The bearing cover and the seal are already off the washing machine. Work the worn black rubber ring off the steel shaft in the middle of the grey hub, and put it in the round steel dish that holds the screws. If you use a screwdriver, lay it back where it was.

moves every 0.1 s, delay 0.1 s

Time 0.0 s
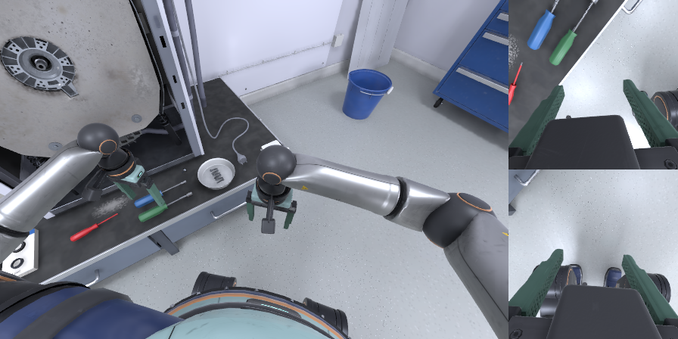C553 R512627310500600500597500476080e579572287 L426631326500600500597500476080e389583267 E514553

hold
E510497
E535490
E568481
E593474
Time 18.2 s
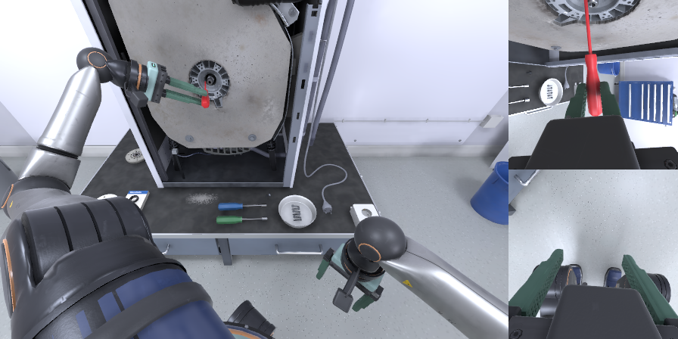C544 R550630292500600500571500430080e596575238 L467564392579549538549413509018e406571310 E545544

L502499510
L499499510
L498499508
L498500507
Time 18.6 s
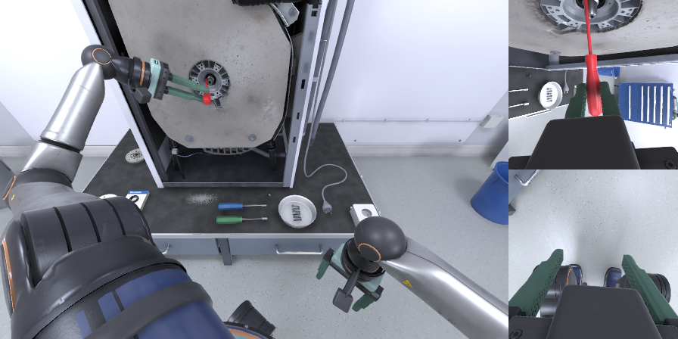C544 R550630292500600500571500430080e595575238 L467563395579549538549413509018e406570312 E545544

L498500506500501500500
L497500505500502500500
L496499503500503500500
L495499502500504500500
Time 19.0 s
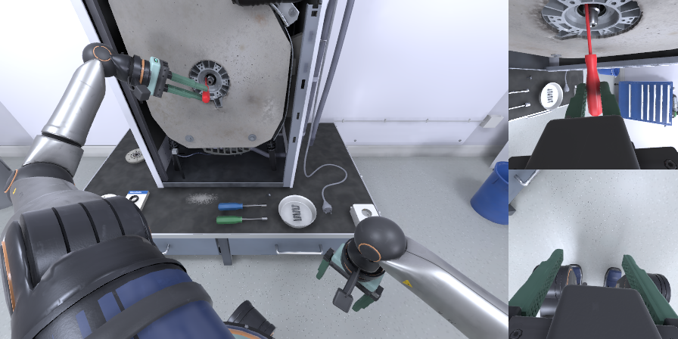C544 R550630292500600500571500430080e595575238 L466563398579549536549413508018e407568314 E545544

L493500501500506500500
L492500501500508500500
L492500501500509500500
L492500501501509500500
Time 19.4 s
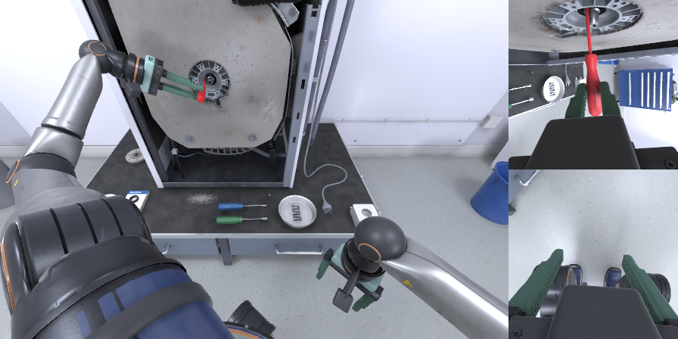C544 R550630292500600500571500430080e595575238 L463563397583549527550413504018e408565317 E545544

hold
L498499501500502500500
L499499499
L499500497
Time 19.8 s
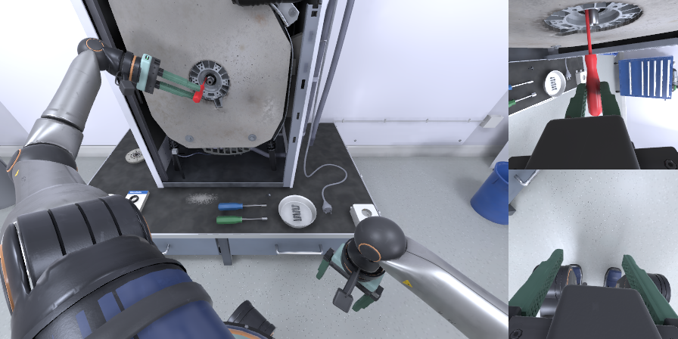C544 R550630292500600500571500430080e595575238 L461563397585549521550413500018e409561319 E545544

L500500496501500500500
hold
hold
hold
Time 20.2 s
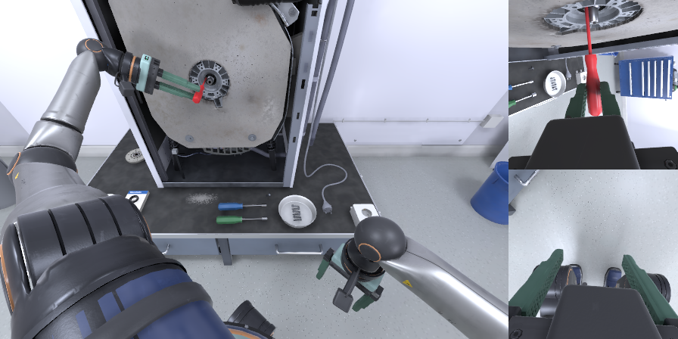C544 R550630292500600500571500430080e595575238 L461563397585549521550413500018e408562319 E545544

L499500494500503500500
L498500491500505500500
L499500492
hold
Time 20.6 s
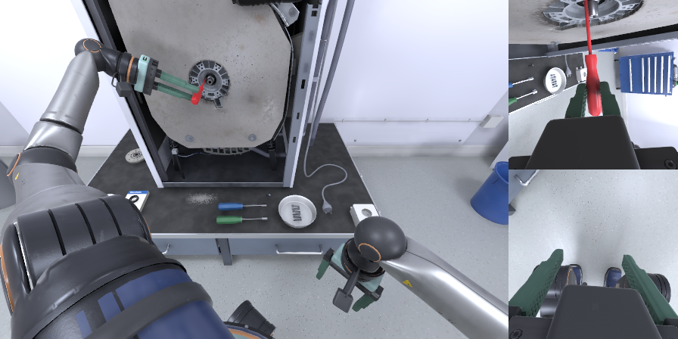C544 R550630292500600500571500430080e596575238 L461563395585549519550413498018e408562318 E545544

L501500498500502500500
hold
L500500500
L501500501500499500500
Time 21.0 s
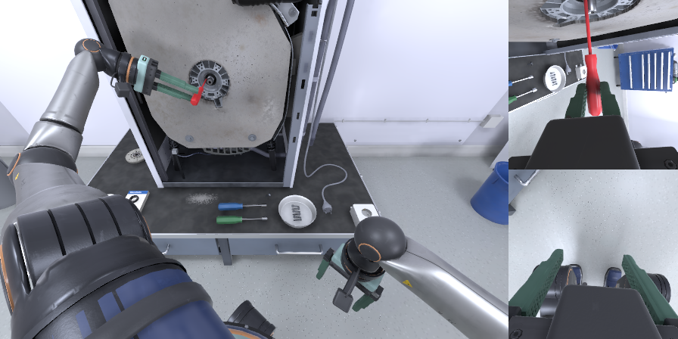C544 R550630292500600500571500430080e595575238 L461563394586549517550413497018e408562319 E545544

L506500500499493500500e496507492
L511501499499487500500e493513486
L515501500499485500500e494516484
L515500502500486500500
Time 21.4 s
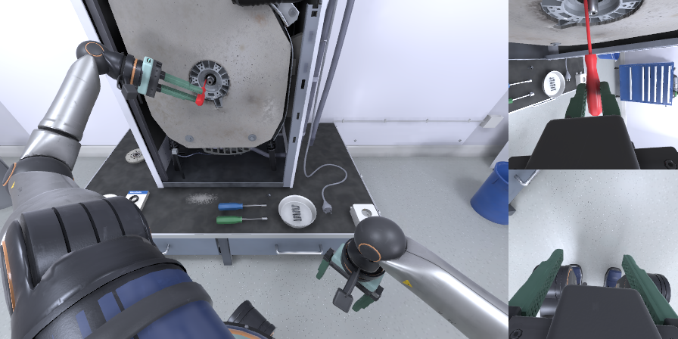C544 R550630292500600500571500430080e596575238 L464564394583549527550414505018e407565315 E545544

L509499505500491500500
L500499507500499499500
L492500506500508499500
L487500502500513500500
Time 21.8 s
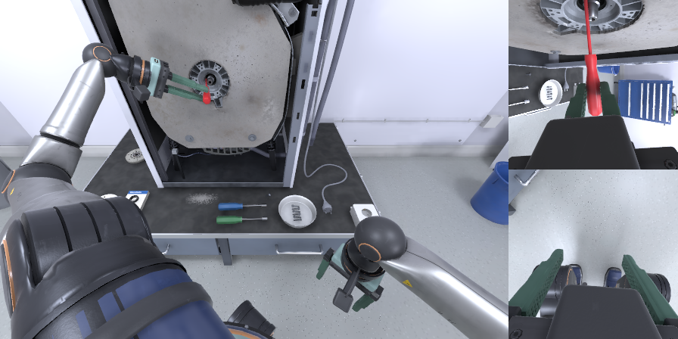C544 R550630292500600500571500430080e596575238 L466563396580549534549413509018e406567313 E545544

L488500499500514500500
L491499499500512500500
L495499499501508500500
hold
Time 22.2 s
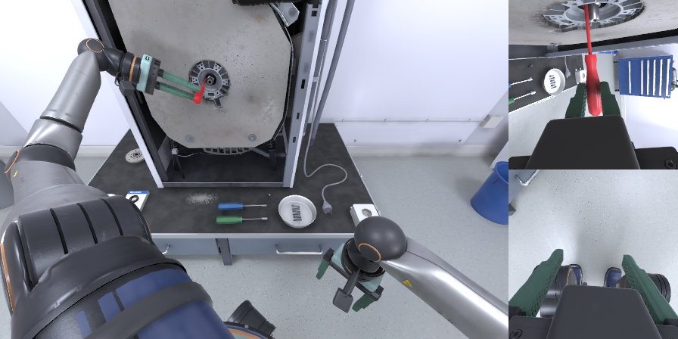C544 R550630292500600500571500430080e596575238 L461563396585549518550413500018e408560319 E545544

hold
hold
L506500500500494500500
L512500500501487500500
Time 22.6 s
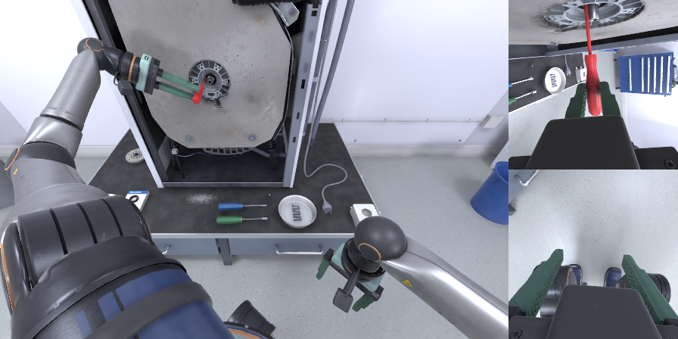C544 R550630292500600500571500430080e596575238 L462563396585549519550413501018e408560319 E545544

L513501501501486500500
L511501502500488499500
L506500503500493499500
L501500504
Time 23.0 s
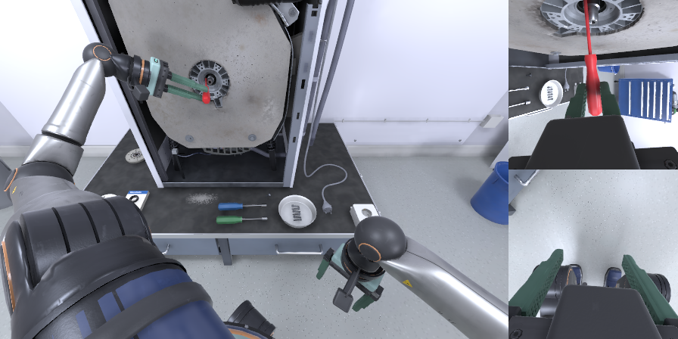C544 R550630292500600500571500430080e595575238 L467564397580549536549413509018e407567314 E545544

L497500503500501500500
L496499501500504500500
L493500500500507500500
L491500500500510501500
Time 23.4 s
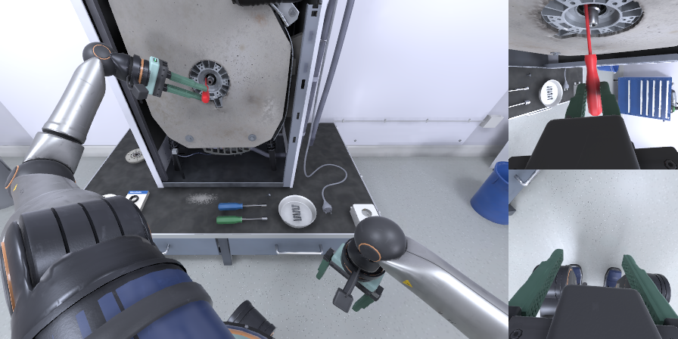C544 R550630292500600500571500430080e596575238 L466563398581549532549413507018e407567315 E545544

L490500500500512501500
L491500500500511500500
L495500500501507500500
hold
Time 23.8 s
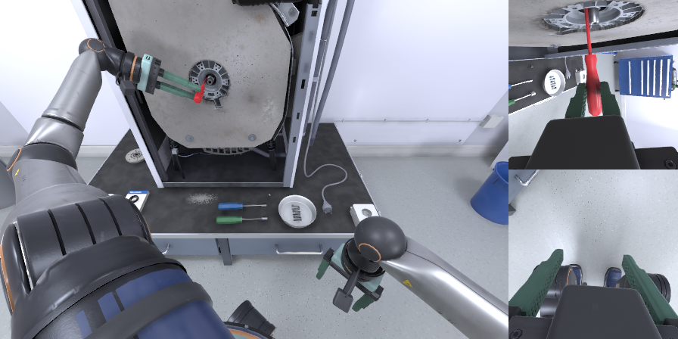C544 R550630292500600500571500430080e596575238 L461564397585549519550413500018e409561319 E545544

hold
L499499494500504500500
L497500489500507500500
L498500489
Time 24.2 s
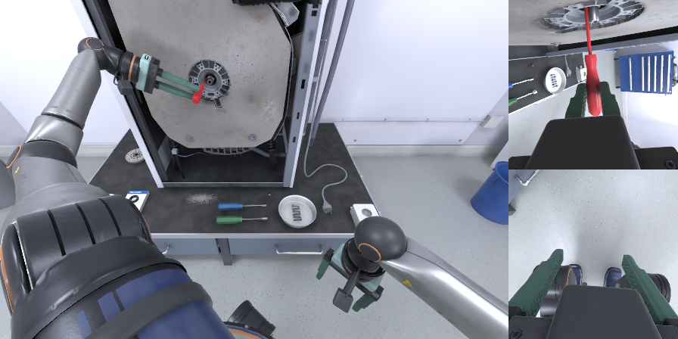C544 R550630292500600500571500430080e596575238 L460564396586549516550414498018e409560320 E545544

hold
L501500498500502500500
hold
hold
